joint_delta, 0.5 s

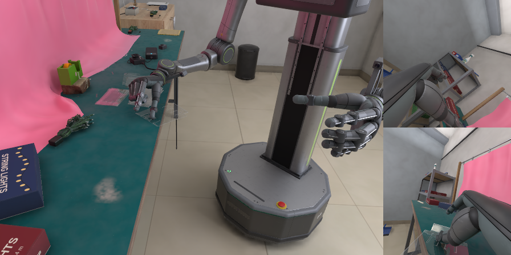R joints 6 7 86 81 -27 -50, 675 -179 791, 55 55 -62, 74 1 67, 37, tips 20 19 151, 18 97 153, 7 51 86, -12 49 75, -26 47 67. L joints -3 22 112 4 -13 104, 637 343 990, 76 -64 3, -64 -76 -11, 114, tips 18 13 147, 25 -124 148, 5 -124 149, -15 -125 145, -33 -123 122. Torso joints 765. Camera 1132 518 1232, -59 -61 -52, -73 68 3

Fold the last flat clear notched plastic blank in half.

R522500608072311872549t497459492i500518496m500500502r500500503l500500503 L501500500501499499500
